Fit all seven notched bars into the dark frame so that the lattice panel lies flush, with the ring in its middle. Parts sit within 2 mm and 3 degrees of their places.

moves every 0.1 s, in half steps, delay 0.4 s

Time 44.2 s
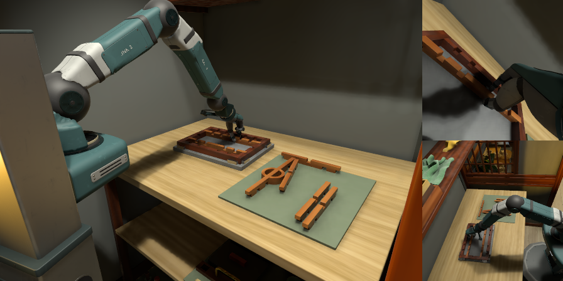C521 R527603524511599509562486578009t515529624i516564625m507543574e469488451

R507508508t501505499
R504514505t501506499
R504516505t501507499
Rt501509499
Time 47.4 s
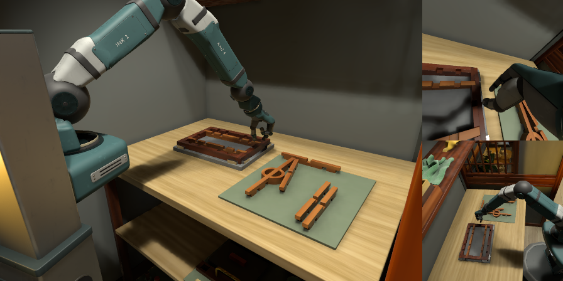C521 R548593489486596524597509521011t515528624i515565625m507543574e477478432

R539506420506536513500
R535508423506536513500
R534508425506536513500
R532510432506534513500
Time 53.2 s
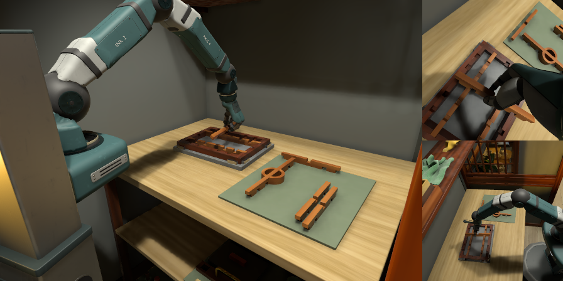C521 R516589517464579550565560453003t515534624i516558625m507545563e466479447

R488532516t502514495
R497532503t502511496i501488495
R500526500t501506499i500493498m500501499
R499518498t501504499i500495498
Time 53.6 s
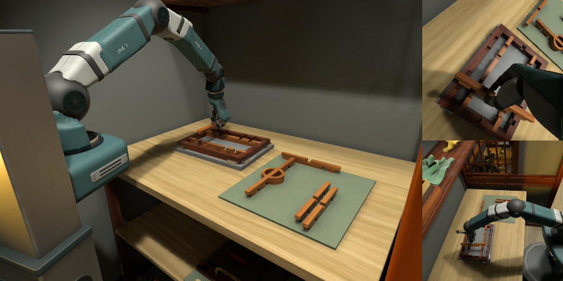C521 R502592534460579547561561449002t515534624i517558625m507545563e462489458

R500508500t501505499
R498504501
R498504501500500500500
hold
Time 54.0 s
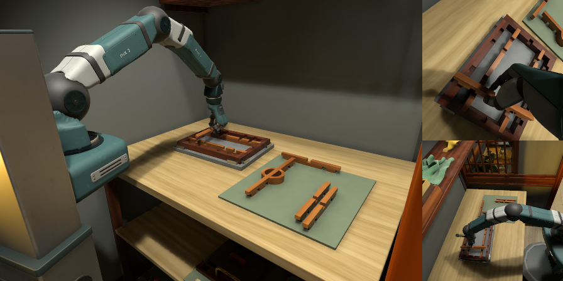C521 R501598535460579547560561449002t515534624i516558624m507545563e462492459

R498502499
Rt501508497i500494498
R498502501t502510497i501492498
Rt501512496i501491497
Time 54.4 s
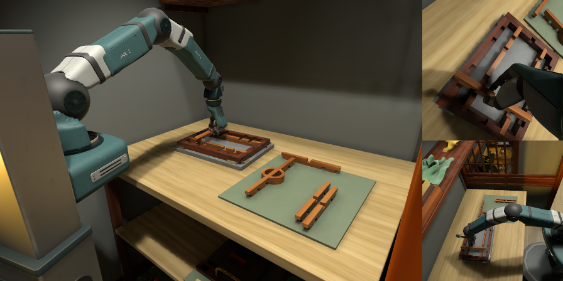C521 R501599535460579547560561449004t515533624i517558624m507546562e462493459

Rt502513496i502489496
Rt502514495i502487495
R498500501497500503500t502515495
R494498500491500505500
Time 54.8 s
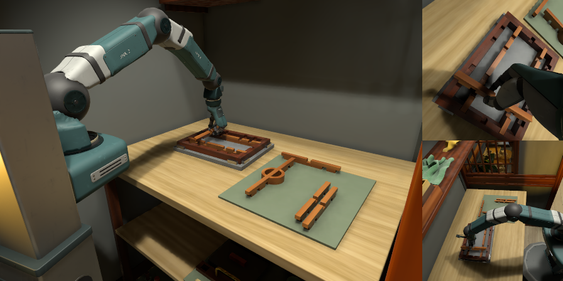C521 R501599535460579547560561449003t515533624i516558624m507546562e462493459

R491498498491498505500t502512496i502489496
R494500495t502507498i501494498
R496502495t501505499i500496499
R496504495
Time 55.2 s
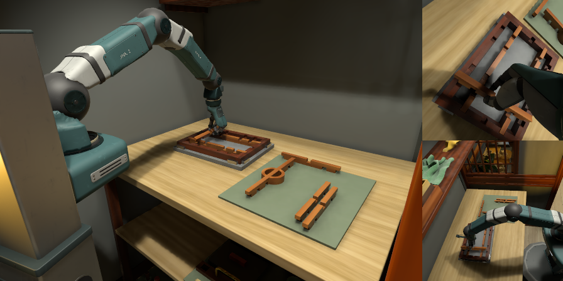C521 R501599535459579546560561448003t515534624i516557624m507546562e462493460

R496504495
R496504495t501508498i501494498
R497502497t501511497i501493497
R497502497t501512497i501491497
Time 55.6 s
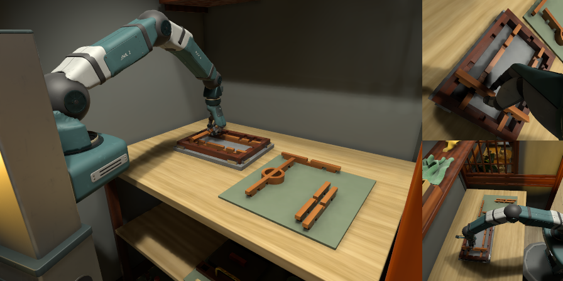C521 R499599534457580543559561447004t516533624i516558624m507546562e462494460

R498502499t501506499i501495499
R500506500
R501510502i501494498
R501510502t500507498i501493498
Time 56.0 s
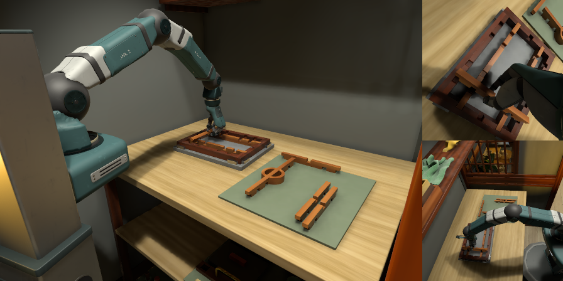C521 R499600533457580543559561446003t516533624i516558624m507546562e462493460

R500506500
hold
R500502500
hold
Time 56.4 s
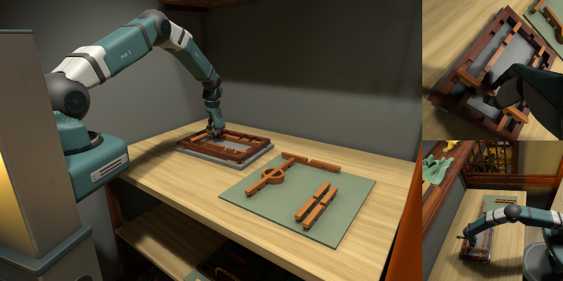C521 R498601533457580543559560446003t516533624i516558625m507546562e462494460

hold
Rt501507498i501495498
Rt500502499i500498499
Rt500499500i500501500
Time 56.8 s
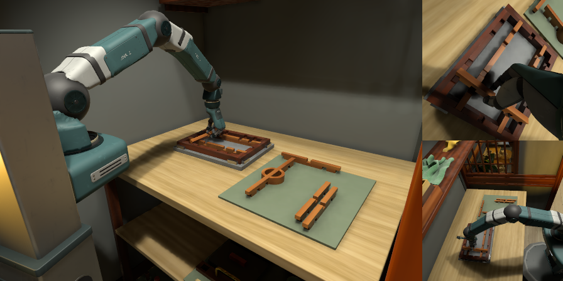C521 R499602533457580543559561446003t516533624i516558625m507546562e462494460

Rt500497500i500503500
Rt500495500i500505500
Rt500495500i499507501m500499505
Rt500497500m500497506
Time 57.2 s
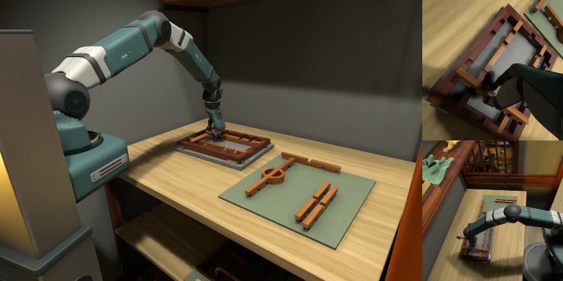C521 R498602533457580543559561446004t516533624i516558624m507546562e462494460

Rm499499508
Rm499500504
Rt500501500m499501504
R498500499m500500502
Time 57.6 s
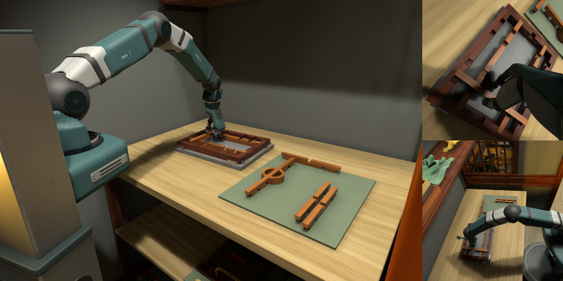C521 R498602533457580543559561446011t515528625i516563625m507545563e462495460

R494500500m500500502
R492500502m500500502
R493500504m500500502
R493500506m500500502
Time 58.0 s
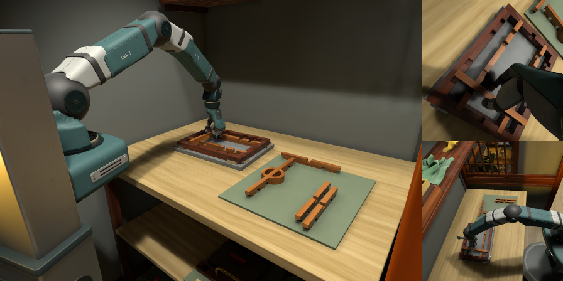C521 R498602533457580543559561446013t515527624i515566626m506544570e462495460

R493502506
R493502506
R495502504
R495502504
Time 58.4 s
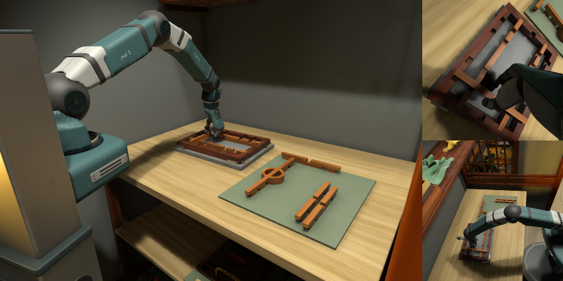C521 R497602534457580543559561446012t516528624i515566626m506544573e461494461

R497502503
R497502503
R500502500
R501500498
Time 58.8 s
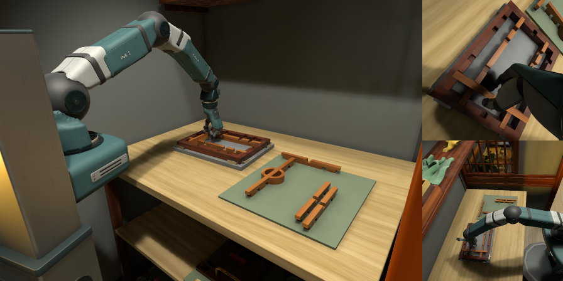C521 R496602535457580543559561446012t516528624i515566626m506543574e461495461

hold
R502498499
hold
hold
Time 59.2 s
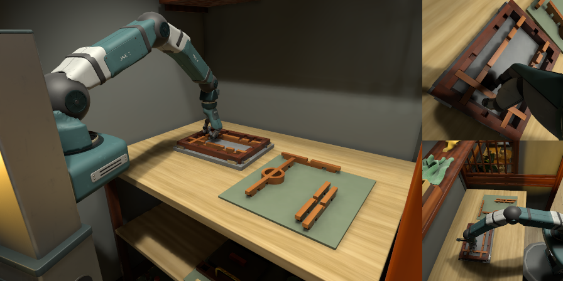C521 R495603535457580543559561446012t516528624i515567626m506543574e460495462

hold
R501472498
R505448496500498500500
R519450486503486497500
R537468476505472494500
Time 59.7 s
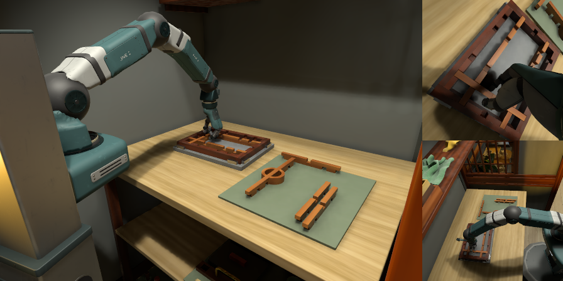C521 R496603535457580543559561446012t516528624i515566626m506543574e461495461

R553482467507464494500
R561488459506462492500
R564492456505462490500
R568494455503464491500
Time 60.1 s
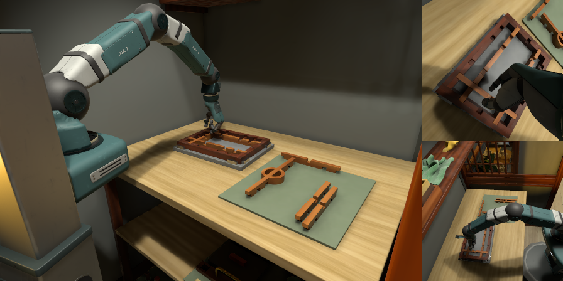C521 R498594533455579541563561452012t516528624i515566626m506543574e460490459

R571496452503464489500
R573498451502464487500
R574498449502464487500
R576500448500464487500
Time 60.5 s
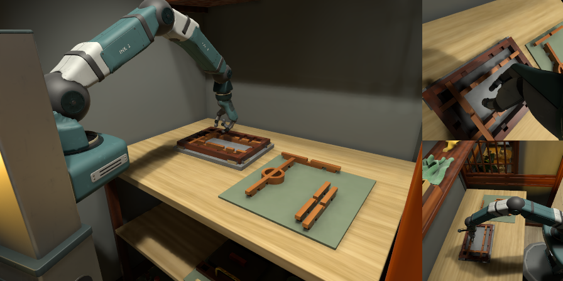C521 R511592524450581531578557474012t516528624i515566626m506543574e466487453

R576502448500466485500
R576502448500466485500
R574502449497464484500
R576502448495464485500i500499500
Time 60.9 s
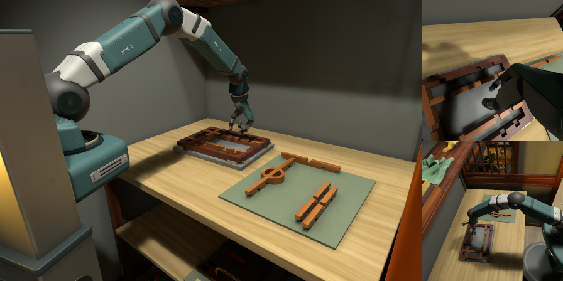C521 R527591513451585519586550497012t516528624i515566626m506543574e472487447

R576504448495466485500
R574504449495466483500
R572504447493466483500
R571504450493468483500
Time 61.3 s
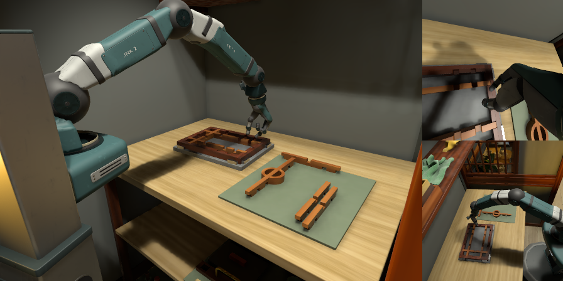C521 R546592500459591503589540522012t516528624i515566626m506543574e481491441

R569508450493468483500
R567506453490466482500
R563508454490466482500
R560508457490468482500
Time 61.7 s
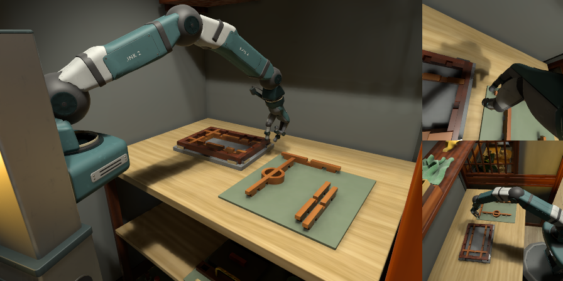C521 R560593490469595491586532540012t516528624i515566626m506543574e485494437

R553510461489468483500
R544508466489468484500
R529508477492476488500
R515506487495484491500
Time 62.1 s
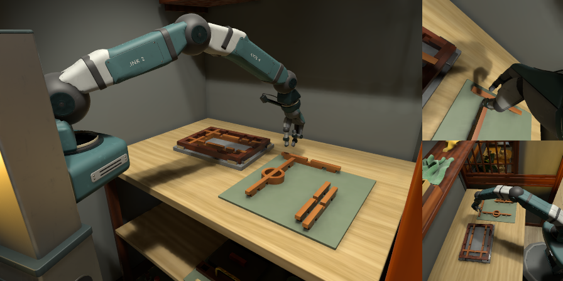C521 R574595480485597479577525559012t516528624i515566626m506543574e491499433

R505504494496490495500
hold
hold
R500500500
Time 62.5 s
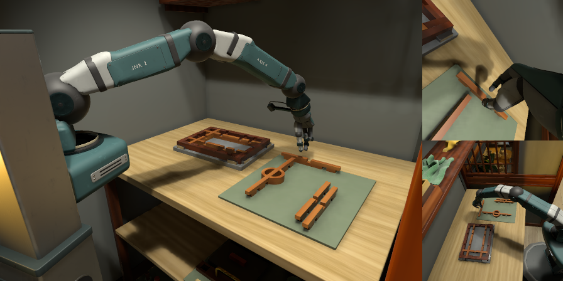C521 R583596474500596471566522571012t516528624i515566626m506543574e494503430

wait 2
R502520499
R502540499
R502546499
R502536499
R500526500
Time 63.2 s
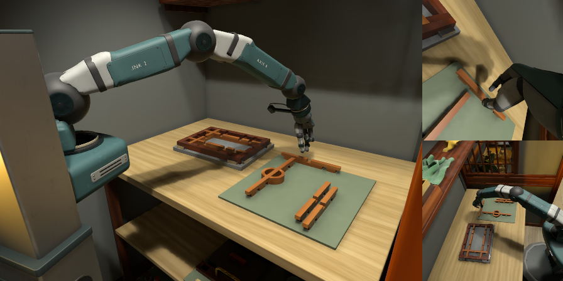C521 R583597473502595470565522573012t516528624i515566626m506543574e494503430

R500520500
R500510500
hold
hold
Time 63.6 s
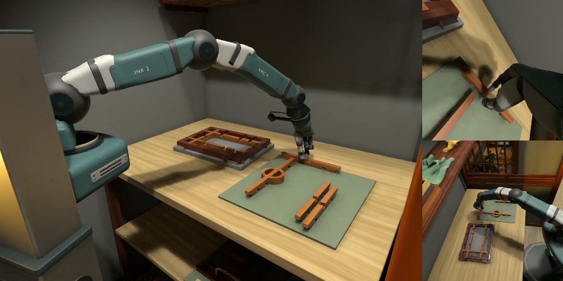C521 R584606473502595470565522573012t516528624i515566626m506543574e496510431

Rt500501500i500499500
Rt500505499i500495499m500500499
R498504499t500509498i501491498m500500497
Rt501514496i502487496
Rt501514495i502487495m500500497
Rt501511497i502490497m500500497
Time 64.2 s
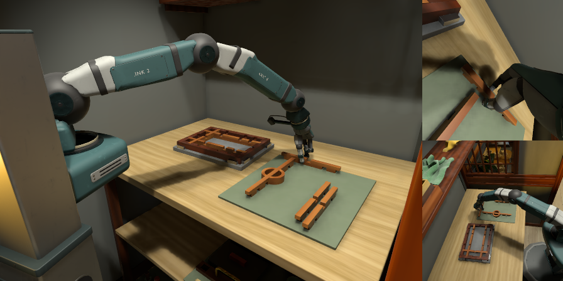C521 R584607473503595470565521573011t516528624i515565625m506543574e496511431

R500498500m500500497
R500492500m500500497
R500484500i501488496m500500497
R500470500t501510497m500500497
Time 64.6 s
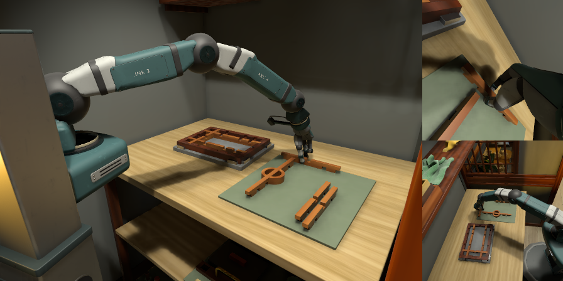C521 R584608473502595470565522573002t516534623i516559624m506544571e496511431

R500458500
R500452500m500500497
R500454500
R500472500
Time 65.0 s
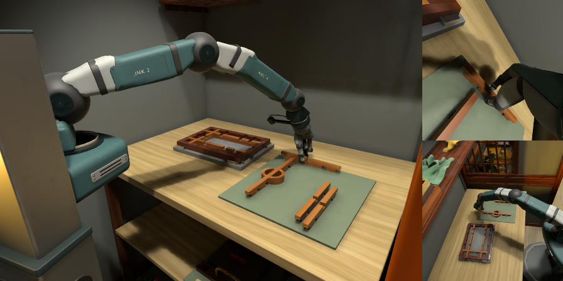C521 R584606473502595470565522573001t516535623i516559625m506544567e495510431

Rm500501499
hold
hold
R492492502496492499500
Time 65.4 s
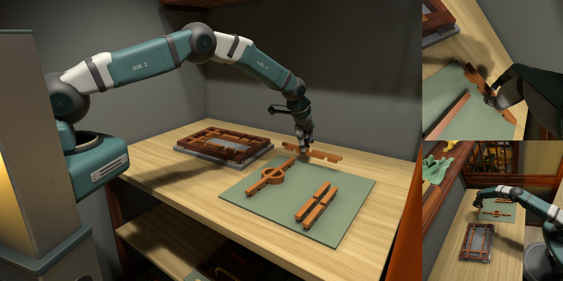C521 R584597473502595470565522573001t516535623i516559625m506544564e494504430

R484486509492482500500
R474484516487474500500
R464484519485470500500
R457486523486466502500
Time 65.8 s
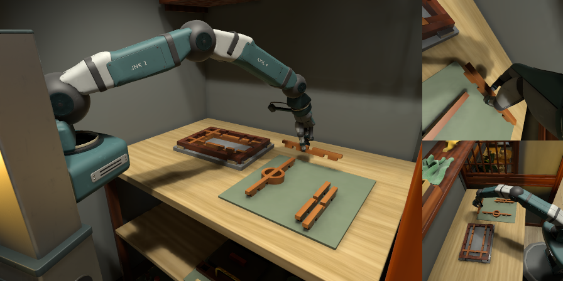C521 R584596473502595469564522573002t516535623i516559625m507545563e493503430

R454486526486466502500
R452488527486466502500
R450490528486466502500
R446492529488466502500
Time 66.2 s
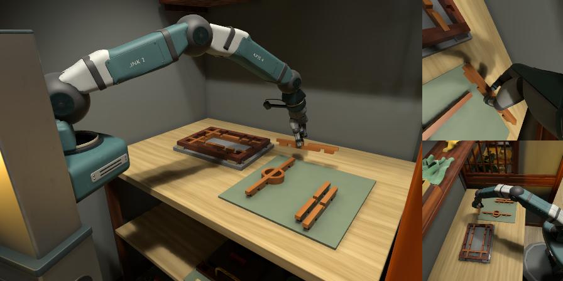C521 R579593476508593463551528581002t516535623i516559625m507545563e491499432

R446490529488466502500
R446490529488466502500
R444492529489466503500t501511497i502487496
R444494529489466503500
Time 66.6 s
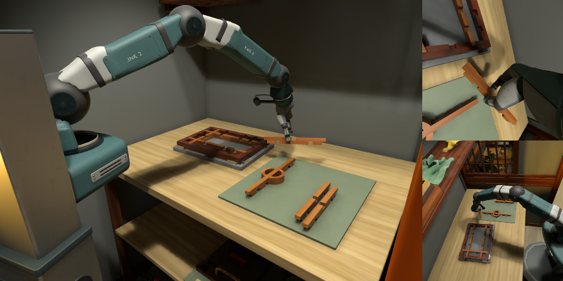C521 R569590481518589457528537589002t516535623i516559625m507545563e487494435

R446496529489466503500
R446496529490464501500
R446496529490464501500t501512496i502487495
R446498529489466503500
